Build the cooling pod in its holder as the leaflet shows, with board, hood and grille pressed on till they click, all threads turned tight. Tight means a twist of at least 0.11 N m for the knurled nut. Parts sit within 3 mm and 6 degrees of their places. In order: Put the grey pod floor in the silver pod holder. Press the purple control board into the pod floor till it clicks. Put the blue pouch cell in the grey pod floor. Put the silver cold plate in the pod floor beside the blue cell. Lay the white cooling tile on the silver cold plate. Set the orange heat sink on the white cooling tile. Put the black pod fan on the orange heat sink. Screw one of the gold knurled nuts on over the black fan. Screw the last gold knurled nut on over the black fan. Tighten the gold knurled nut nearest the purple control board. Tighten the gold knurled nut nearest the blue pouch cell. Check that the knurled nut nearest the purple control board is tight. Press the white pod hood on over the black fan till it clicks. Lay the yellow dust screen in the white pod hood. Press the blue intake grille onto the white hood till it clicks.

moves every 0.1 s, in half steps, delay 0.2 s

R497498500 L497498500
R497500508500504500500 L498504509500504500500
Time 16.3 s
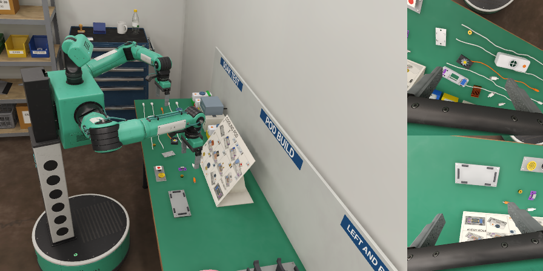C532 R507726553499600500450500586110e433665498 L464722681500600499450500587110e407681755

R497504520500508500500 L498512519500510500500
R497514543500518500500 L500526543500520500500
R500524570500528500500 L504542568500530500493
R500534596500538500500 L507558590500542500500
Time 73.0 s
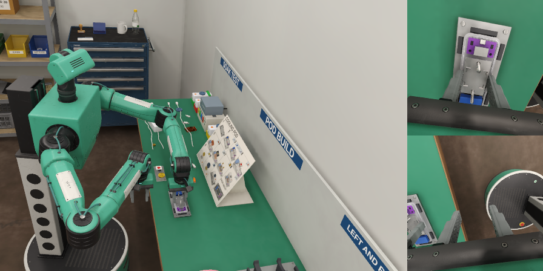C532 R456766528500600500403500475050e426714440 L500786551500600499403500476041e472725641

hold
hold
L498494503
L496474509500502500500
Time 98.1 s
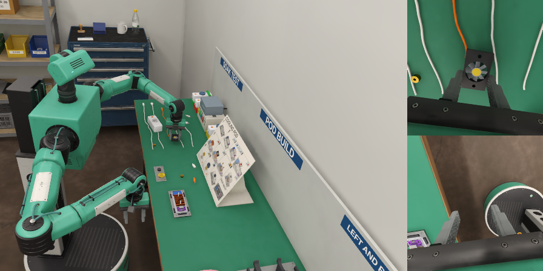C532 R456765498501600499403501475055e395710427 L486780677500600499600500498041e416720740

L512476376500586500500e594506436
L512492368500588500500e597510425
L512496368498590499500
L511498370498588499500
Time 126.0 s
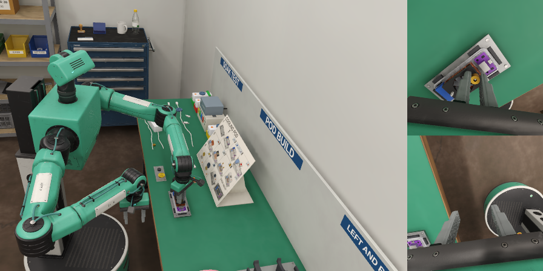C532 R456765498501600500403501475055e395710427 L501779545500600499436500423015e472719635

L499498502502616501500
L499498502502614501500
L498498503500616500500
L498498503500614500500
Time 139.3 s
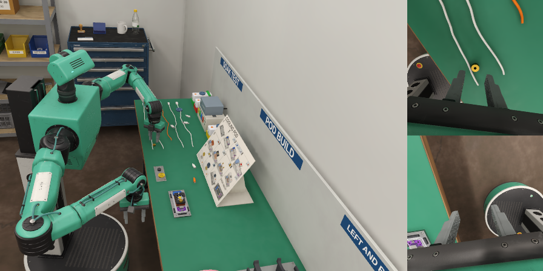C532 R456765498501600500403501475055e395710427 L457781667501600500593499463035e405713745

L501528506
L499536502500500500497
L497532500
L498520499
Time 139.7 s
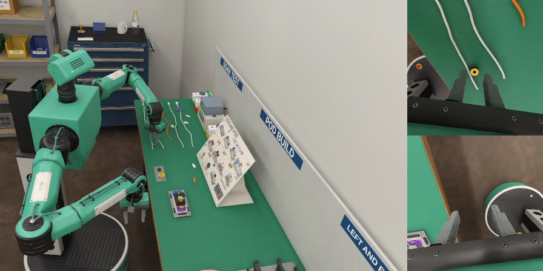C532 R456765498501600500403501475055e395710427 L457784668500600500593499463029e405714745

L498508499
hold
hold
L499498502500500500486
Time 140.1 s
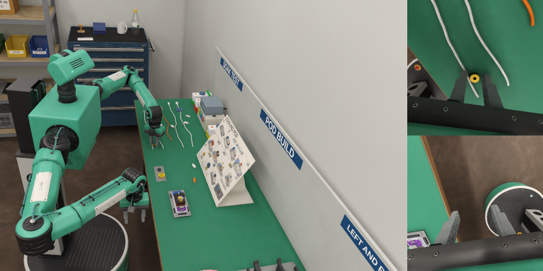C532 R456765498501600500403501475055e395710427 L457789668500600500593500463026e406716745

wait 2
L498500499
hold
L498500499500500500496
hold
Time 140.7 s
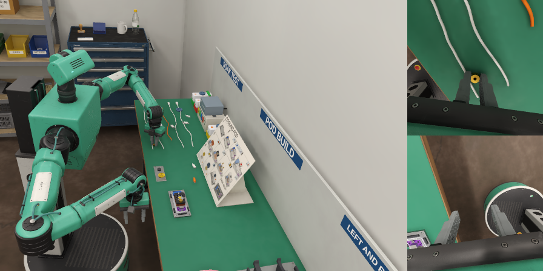C532 R456765498501600500403501475055e395710427 L457789669500600500593500463015e405716745

hold
L498488499e502492501
L501472496e506488499
L505448484e516488495
L512430464e541486486
L524426435500498500500e576492470
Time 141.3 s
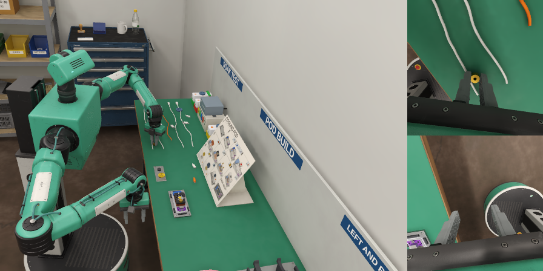C532 R456765498501600499403501475055e395710427 L457786668500600500593500463015e406714745

L535436408e606496453
L542458386500498500500
L544478375500496500500
L546492374
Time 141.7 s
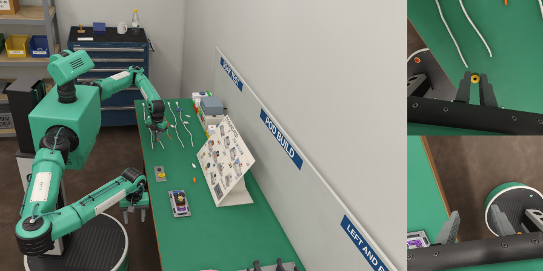C532 R456765498501600499403501475055e395710427 L462772655500600500593500464015e420713739

L548496371498496499500
L548498371e602506389
L547498372500496497500
L547498372
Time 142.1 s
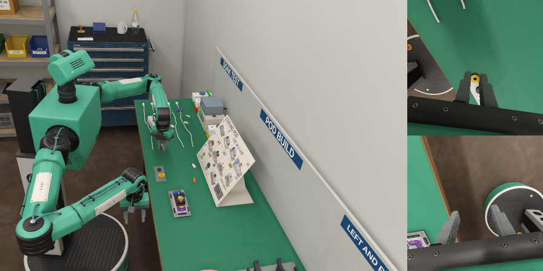C532 R456765498501600499403501475055e395710427 L472769628499600500594501466015e447715718

L547500372498498499500
L547500372498496499500
L547500375
L550498372498496499500
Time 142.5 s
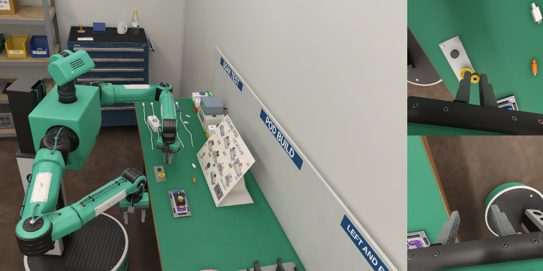C532 R456765498501600499403501475055e395710427 L482769600500600500595500468015e465716692

L548498373
L543502390
L536506409500498497500
L526518439
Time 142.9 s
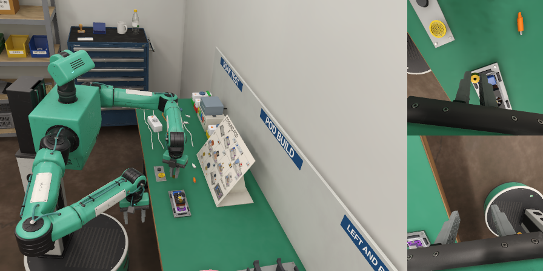C532 R456765498501600500403501475055e395710427 L492769573499600500596501471015e473717665

L515528464
L508524486
hold
L500500503498500499500
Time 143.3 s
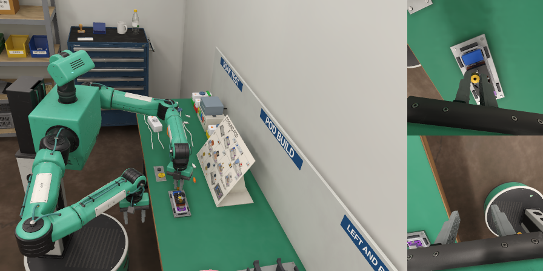C532 R456765498501600500403501475055e395710427 L498773558500600501596500472015e474718649

hold
hold
hold
hold
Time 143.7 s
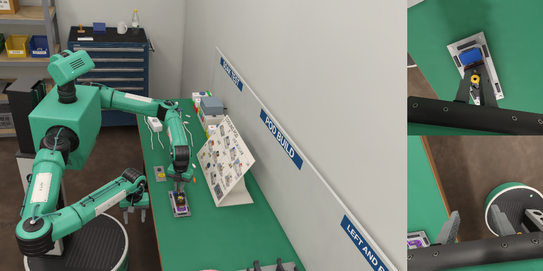C532 R456765498501600500403501475055e395710427 L498774557500600500596500472015e474719648

L498496506
hold
hold
hold
hold
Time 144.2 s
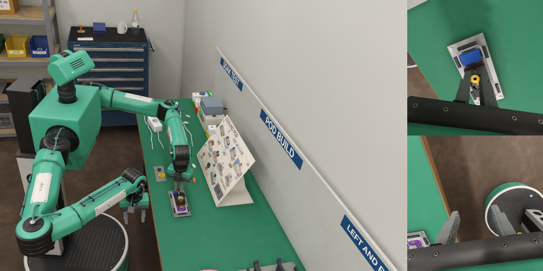C532 R456765498501600500403501475055e395710427 L498774558500600500596500472015e474719649

L499500502
L499502502
L498504503
L498506503
L499508502
L499508502
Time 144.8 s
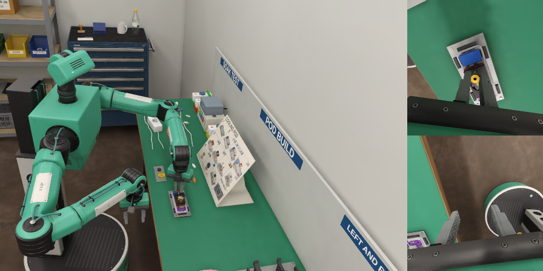C532 R456765498501600500403501475055e395710427 L498775558500600500596500472015e474719649

L499506502
L499506502
L499508502
L499512502
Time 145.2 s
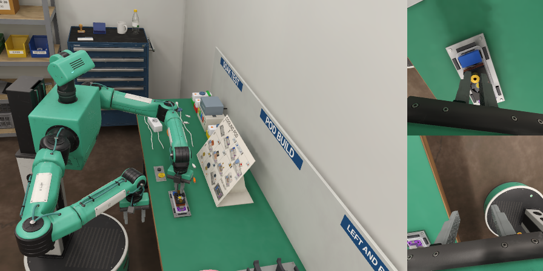C532 R456765498501600500403501475055e395710427 L498776558500600500596500472015e474720649

L497508500
L499498502
hold
hold
hold
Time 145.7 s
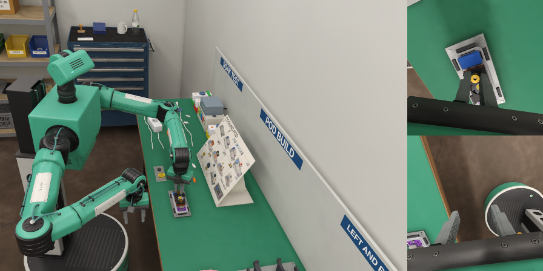C532 R456765498501600500403501475055e395710427 L498778558500600500596500472015e473720649

hold
hold
L499498502500522500500
L499500502500548500500
L499500502500578500500
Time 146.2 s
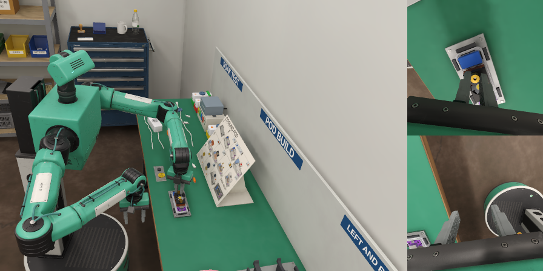C532 R456765498501600500403501475055e395710427 L498778558500600500596500470015e473720649

L499500502500600500500
L499500502500610500500
L498500503500612500500
L498500503500614500500
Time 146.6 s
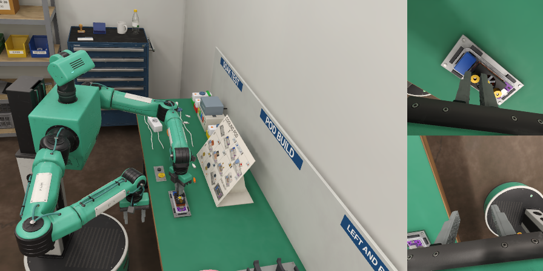C532 R456765498501600500403501475055e395710427 L499778558500600500562500421015e474719649

L498500503502614501500
L498500503502614501500
L498500503500612500500
L498500503500612500500
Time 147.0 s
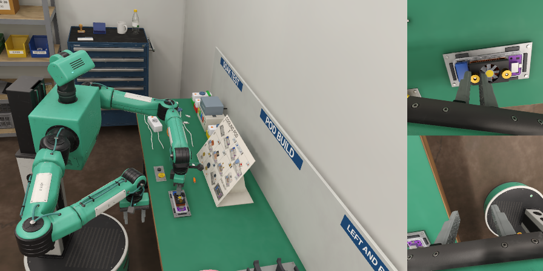C532 R456765498501600500403501475055e395710427 L499778558500600500483500401015e474717649

L498500503500614500500
L498500503500614500500
L498500503502614501500
L498500503502614501500
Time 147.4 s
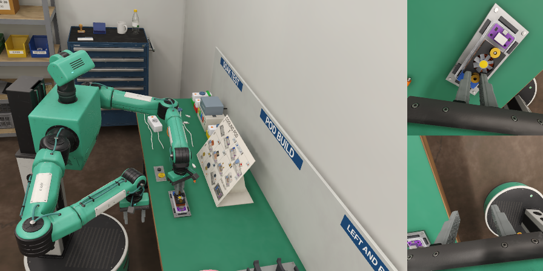C532 R456765498501600500403501475055e395710427 L498778558500600499416500446015e474716649

L498500503500612500500
L499500504500612500500
L499500504500614500500
L499500504500614500500
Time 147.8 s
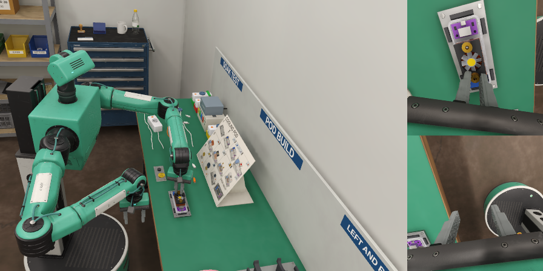C532 R456765498501600500403501475055e395710427 L498778558500600499403500525015e474714649

L500500503500614500500
L500500503502612501500
L500500503501614498500
L500500503501616498500
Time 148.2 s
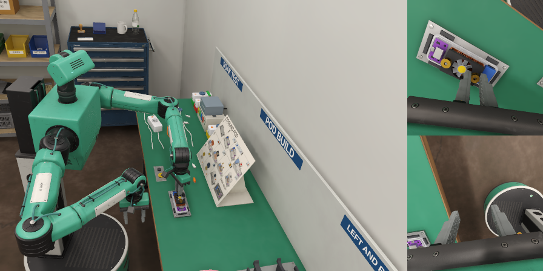C532 R456765498501600500403501475055e395710427 L498778558500600499453501588015e474714649

L500500503500614500500
L500500503500614500500
L500500503500610500500
L499500502500588500500
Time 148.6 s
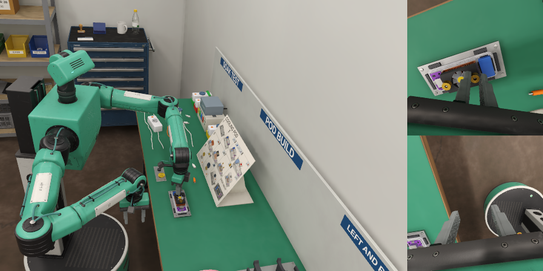C532 R456765498501600500403501475055e395710427 L498778558500600500534501594015e474713648

L499500502501564498500
L499500502501534498500
hold
hold
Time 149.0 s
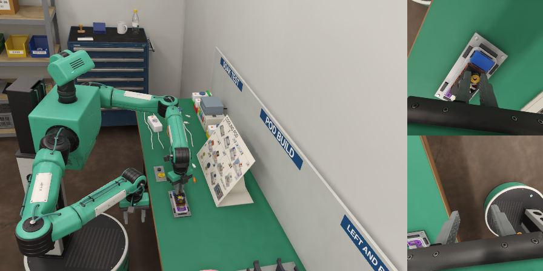C532 R456765498501600500403501475055e395710427 L498778558500600500580500560015e474712648

L499500502498478499510
L499500502498452499508
L499500502500420500500
L500498500500398500500
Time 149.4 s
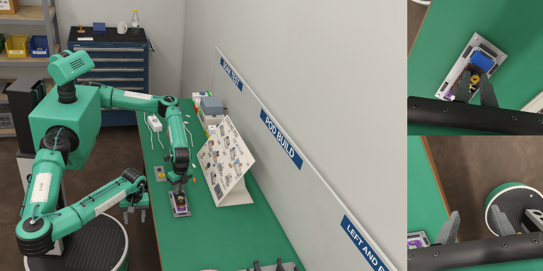C532 R456765498501600500403501475055e395710427 L498778558500600500575500566025e474712648

L497498500500386500500
L497498500498386499500
L499498502498384499500
L499498502500386500500
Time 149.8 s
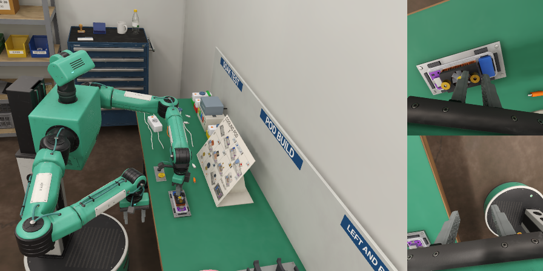C532 R456765498501600500403501475055e395710427 L498778558500600500510500599023e474713648

L498500503500384500500
L496500502500384500500
L499498502500386500500
L499498502501384498500
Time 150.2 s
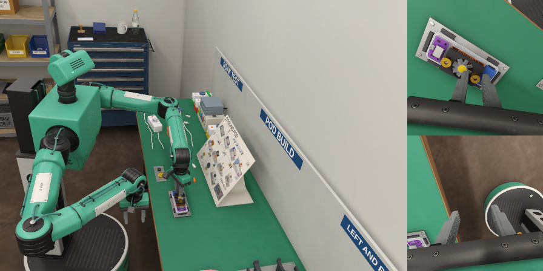C532 R456765498501600500403501475055e395710427 L498779558500600500433500574023e474714648

L499498502500384497500
L497498500498386499500
L499498502498384499500
L498500503500384500500
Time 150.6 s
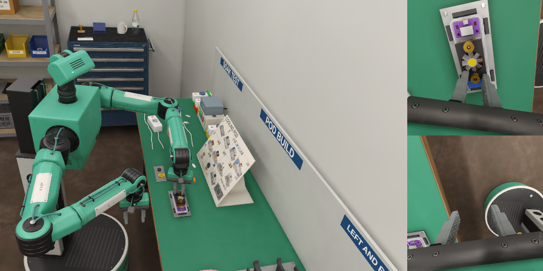C532 R456765498501600500403501475055e395710427 L499778558500600500400500500023e474715648

L498500503500384500500
L499498502500384500500
L499498502500384500500
L497498500500384497500
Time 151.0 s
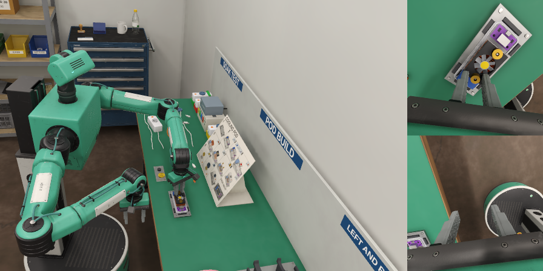C532 R456765498501600500403501475055e395710427 L499779558500600500433500425023e474716649

L498498503501386498500
L498498503500384500500
L499500502500386500500
L497500500498384499500
